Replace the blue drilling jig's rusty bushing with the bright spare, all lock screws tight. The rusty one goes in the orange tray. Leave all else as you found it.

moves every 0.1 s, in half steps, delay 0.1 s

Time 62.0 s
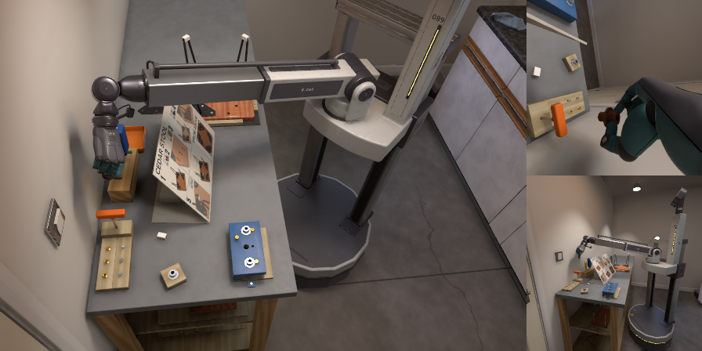C552 R406729420458585468560500420001t518532604i518562604m507532570r492528564l483531556e431688465

hold
R502500498
hold
hold
hold
B499499500
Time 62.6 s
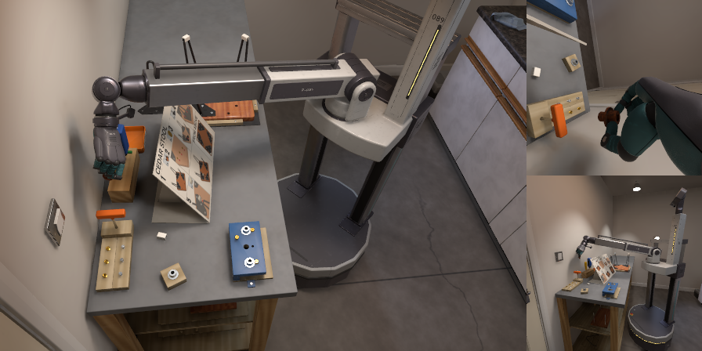C552 R407729420458585469560500420000t518532604i518563605m507532570r492528564l483531556e432688465

B495495500
B490489500
B484483500
B479478500
B475473500
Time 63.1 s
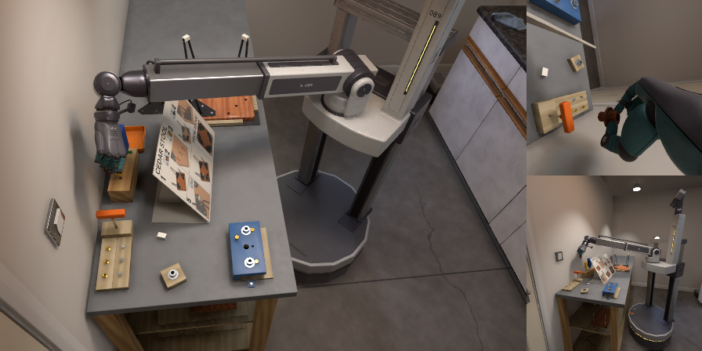C552 R406729427458585469560500420000t518532604i518563605m507532570r492528564l483531556e431688471

B471468500
B467464501
B463460501
B462459500
B459456500
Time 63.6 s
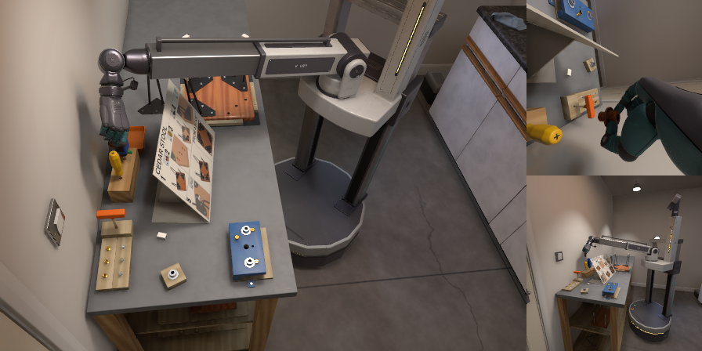C552 R403729453458585469560500420000t518532604i518563605m507532570r492528564l483531556e428688495

B459455500
B459456500
B459456500
B460457501
B462459501
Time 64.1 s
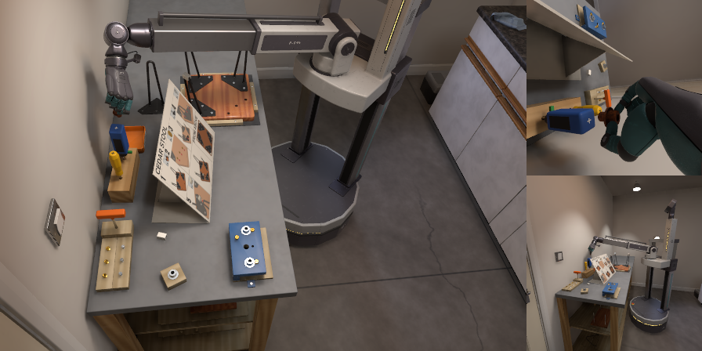C552 R400729485458585468560500420000t518532604i518563605m507532570r492528564l483531556e425688527

B465462500
B469466500
B473471500
B478476500
B482481500
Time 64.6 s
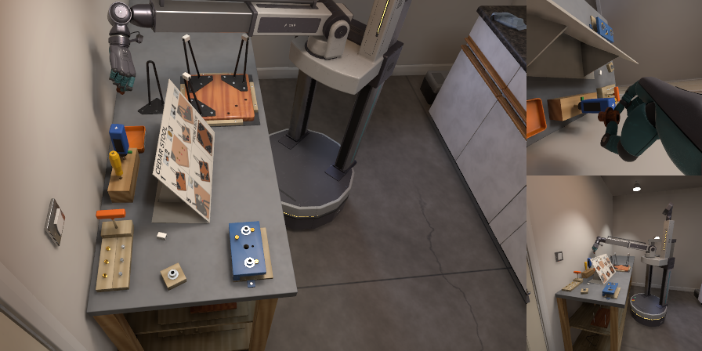C552 R397729510458585468560500420000t518532604i518563605m507532570r492528564l483531556e422688553

B487486500
B493493500
hold
hold
hold
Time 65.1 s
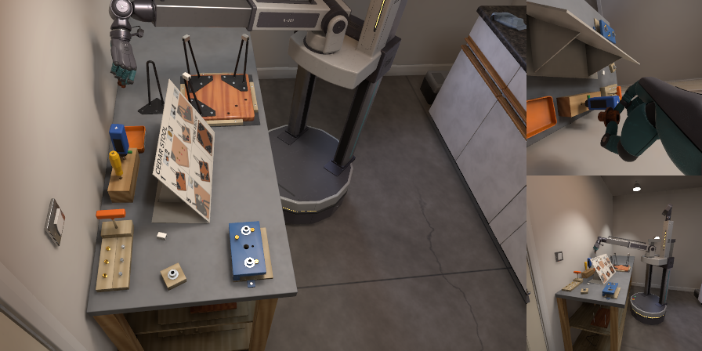C552 R396729517458585468560500420000t518532604i518563605m507532570r492528564l483531556e421688562

hold
R496522498500502500500
R492548496498506502500
R489570491498508504500
R487584491498510504500
